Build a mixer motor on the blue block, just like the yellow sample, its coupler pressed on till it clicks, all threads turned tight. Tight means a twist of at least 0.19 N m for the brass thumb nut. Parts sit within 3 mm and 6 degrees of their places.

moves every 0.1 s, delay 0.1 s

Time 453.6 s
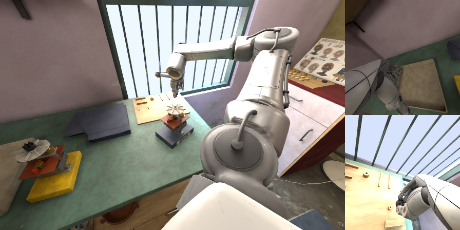C539 R503597420500600503511497599016t516535634i525568635m506568635r489545561e576524359 L349556279500600500581500441104t509510633i525388635m506387635r489387631e362545184 E446538

R500472453499487500500t501520493e524500481
R500472453499487500500t501520493e522503482
R499473453499486500500t501520493
R499473453499486500500t501520493
R499473453499487500500t501520493
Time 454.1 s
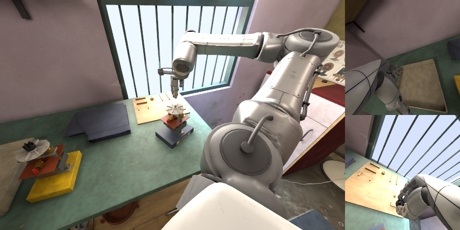C539 R502581393499600503484497599016t516535634i525568635m506568635r489547560e592524346 L349556280500600500581500441104t509510633i525388635m506387635r489387631e362545185 E446538

R499473453499487500500t500520493
R500473454498487499500t500520493
R500478459498488499500t500520493e509507492
R500484466499490500500t500520493
R499495475499493500500t500520493
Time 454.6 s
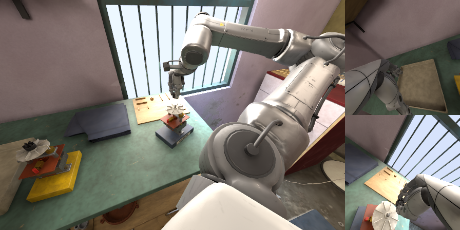C539 R502569372499600503464497593016t516535634i525568635m506568635r489547560e599526339 L349556280500600500581500441104t509510633i525388635m506387635r489387631e362545185 E446538

R500507485499496500500t500520493
R500513492499498500500t500520493
R500513496t500520493
R500509498t500520493
Rt500520493
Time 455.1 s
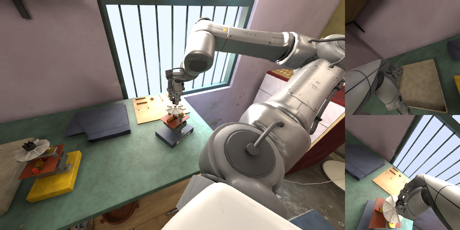C539 R502574368500600502460498592016t516535634i525568635m506568635r489547560e600527338 L349556280500600500581500441104t509510633i525388635m506387635r489387631e362545185 E446538

R500500499t500520493
Rt500520493
Rt499520493
Rt499520493
Rt499520493i498488496
Rt499520493
Rt499520493
R501499498t499520493
R502501498499500501500t499520493
R502502498t499520493
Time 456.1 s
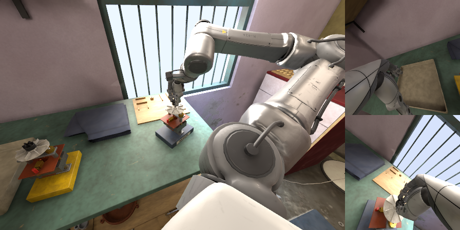C539 R502575368499600502460498592016t516535634i525568635m506568635r489547560e600527338 L349556280500600500581500441104t509510633i525388635m506387635r489387631e362545185 E446538

R501502499t499520493
R500502499t499520493
R500501499t499520493
R500500499t499520493
Rt498520493
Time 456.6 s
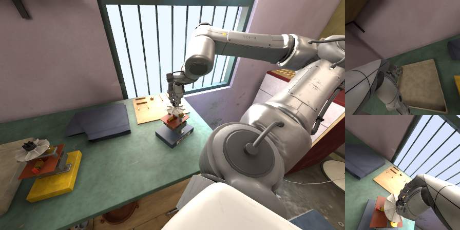C539 R502576368499600501460499592016t516535634i525568635m506568635r489547560e601527337 L349556280500600500581500441104t509510633i525388635m506387635r489387631e362545185 E446538

R500499498t498520493
R501499497t498520493
Rt498520493
R501499499t498519493
R501500500t498519493
Rt498519493
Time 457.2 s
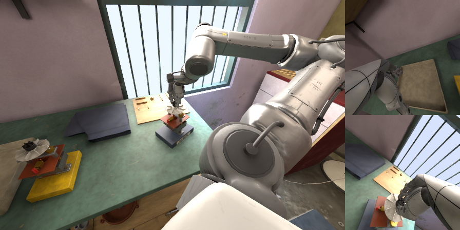C539 R503576368499600501460499592017t516535634i525568635m506568635r489547560e601527337 L349556280500600500581500441104t509510633i525388635m506387635r489387631e362545185 E446538

R500500498t498520493
R500500498t498520493
R500500499t498520493
R500500499t498520493
Rt498520493
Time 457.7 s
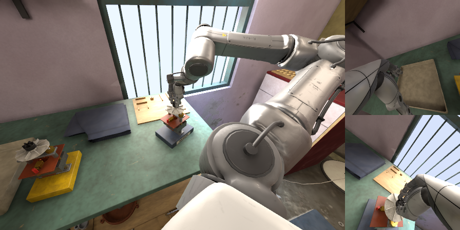C539 R502577368499600501460499592017t516535634i525568635m506567635r489547560e601527337 L349556280500600500581500441104t509510633i525388635m506387635r489387631e362545185 E446538

Rt497520493
Rt497520493
Rt497520493
Rt497520493
Rt499529488i498483494m500486494
Rt499532487i498482493m500485493
R500500498t499532486i497481493m500485493
R500501498t500533486
R500502499t500533486
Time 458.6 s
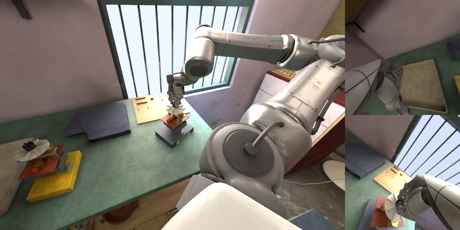C539 R502577368499600501460499592016t516535634i526567635m507567635r489547560e601526337 L349556280500600500581500441104t509510633i525388635m506387635r489387631e362545185 E446538

R501503499t500533486
R501503499t500533485i497482493
R501504498t500533485
R500506498t500533485
R500507499t500533486
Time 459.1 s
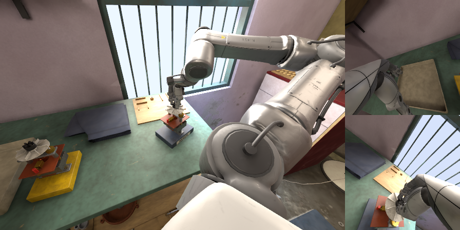C538 R502578368498600501460498592016t516535634i526567635m507567634r489547560e601526337 L349556280500600500581500441104t509510633i525388635m506387635r489387631e362545185 E446538

R501508499t499532486
R501508499t500533486
Rt504534485i497484494
R501508499t504534485
Rt504534485
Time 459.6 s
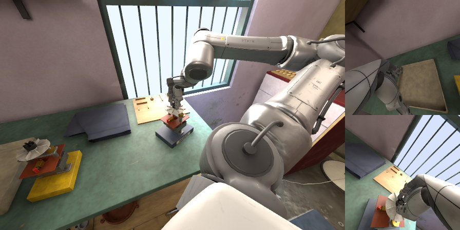C538 R502579368498600502460498592016t516535634i526567635m507567634r489547560e601526337 L349556280500600500581500441104t509510633i525388635m506387635r489387631e361545186 E446538

Rt504534485
Rt504534485
Rt503526490i497487496m499488496
R501505499t501509498i499496499m500496499
R501502499t500499500i500501500m500501500
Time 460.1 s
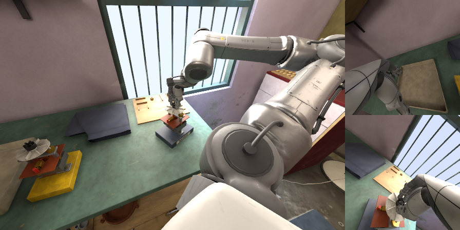C538 R502579368498600502460498592016t516535634i526567635m507567634r489547560e601526337 L349556280500600500581500441104t509510633i525388635m506387635r489387631e361545186 E446538

R501500499e499503503
R501498498i500501500m500501500
R501497498t500500499m500501500
Rt500498500i500503500m500503500
Rt499492500i500507500m500507500r500499503
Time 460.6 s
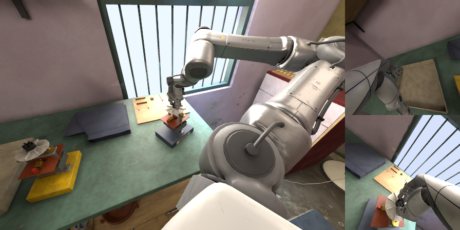C539 R502578368499600501460499592021t516533634i526570635m507569634r489547560e601527337 L349555280500600500581500441104t509510633i525388635m506387635r489387631e362545185 E446538

R500498499t499491500i499508500m500509500r500497506
R500498499t499494500i499505500m500505501r500497507
R500497499r500498507
R500492498
R501485498r500500503
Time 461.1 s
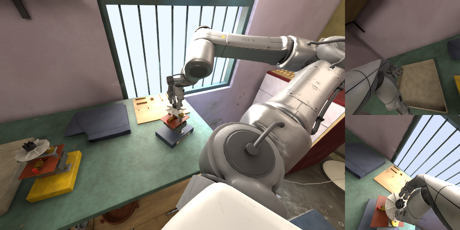C539 R502578368499600501460499592037t514524634i525577635m507578635r489543568e601527337 L349556280500600500581500441104t509510633i525388635m506387635r489387631e362545185 E446538

R501477499
R503470498r500500501
R508467497
R516465497e507507494
R522465495
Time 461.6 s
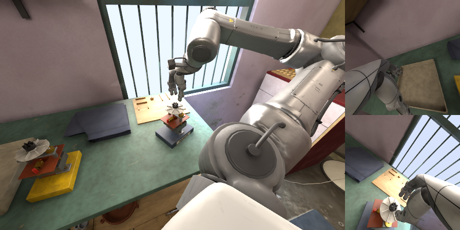C539 R504565367498600501460498592037t514524634i525577635m507577635r489543571e602527336 L349556280500600500581500441104t509510633i525388635m506387635r489387631e362545185 E446538

R525468495
R520476496
R513484497
R506492498
R503496499
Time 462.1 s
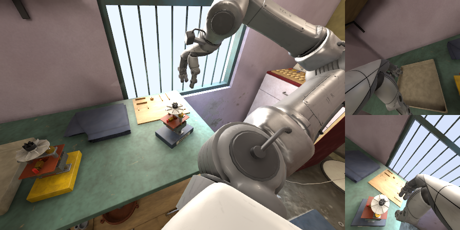C539 R514551366498600501460498592037t514524634i525577635m507577635r489543571e606531330 L349556280500600500581500441104t509510633i525388635m506387635r489387631e361545185 E446538

R501498499
hold
hold
R504500502t499497500i500503500m500503500
R508500507t499494500i500506500m500506500
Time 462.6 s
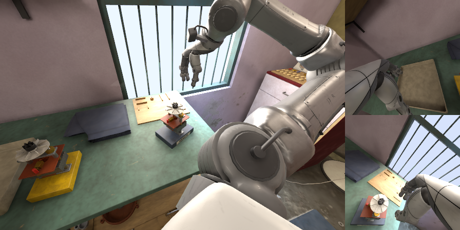C539 R515551367499600501460499592038t514524634i525578635m507578635r489543571e607532330 L349556280500600500581500441104t509510633i525388635m506387635r489387631e362545185 E446538

R516499514t498491500i500509500m500509500e507508492
R522499520t498490500i500510500m500510500e508510490
R525499522t499492500i500508500m500508500e507508489
R524499522e507507490
R517499516
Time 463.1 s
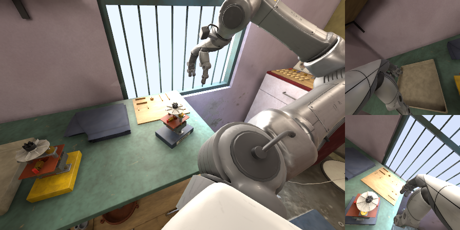C539 R526551377498600500460499592063t512512634i525591635m507591635r489543571e610536324 L349556280500600500581500441104t509510633i525388635m506387635r489387631e361545185 E446538

R511499509
R505499503
R502499500
hold
hold
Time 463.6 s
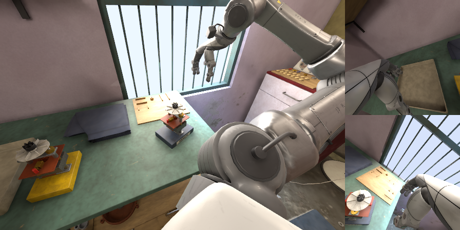C539 R529551380499600501460499592064t512511634i525591635m507591635r489543571e611537323 L349556280500600500581500441104t509510633i525388635m506387635r489387631e361545185 E446538

hold
hold
hold
hold
hold
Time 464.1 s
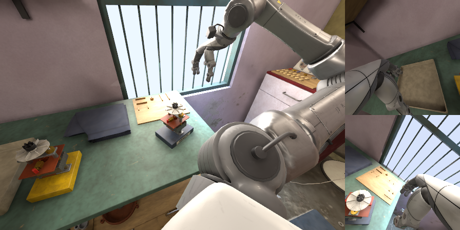C539 R529551380499600501460499592064t512511634i525591635m507591635r489543571e611537323 L349556280500600500581500441104t509510633i525388635m506387635r489387631e361545185 E446538

done
